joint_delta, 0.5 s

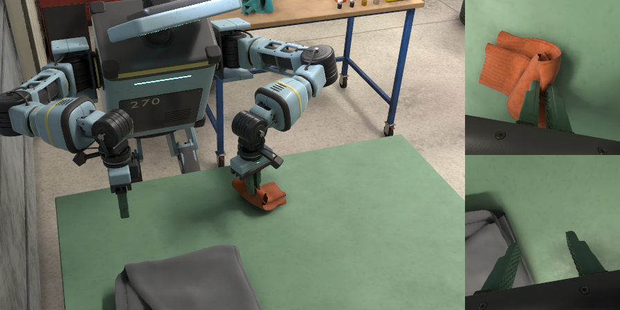R joints 133 33 -89 83 95 -95 -36, 598 -194 164, 9 -1 -100, -99 6 -9, 61. L joints 134 33 -107 100 98 -84 84, 516 168 60, -2 8 -100, 34 -94 -8, 10. Torso joints 350. Base. Camera 1702 -267 1091, -77 24 -59, 30 95 0

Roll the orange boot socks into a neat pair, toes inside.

R499500500500500500500500 L470644544577503612365497
